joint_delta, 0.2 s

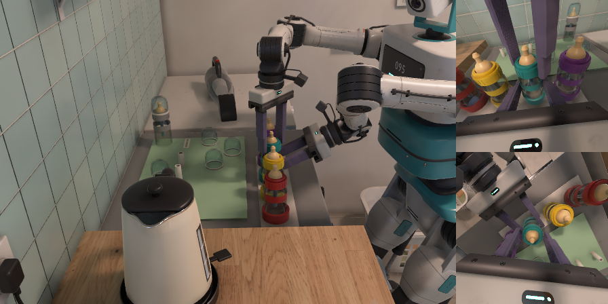R joints 99 17 -88 85 -82 96 -57, 472 -39 120, 0 0 -100, 80 60 0, 64. L joints 102 -2 -125 121 -154 89 132, 475 -39 55, 88 -15 -46, -17 -99 0, 55. Torso joints 326. Base. Camera 738 1024 679, -12 -87 -47, -99 16 -4

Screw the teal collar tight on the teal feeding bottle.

R490500513502489510223500 L500500500500500500500491
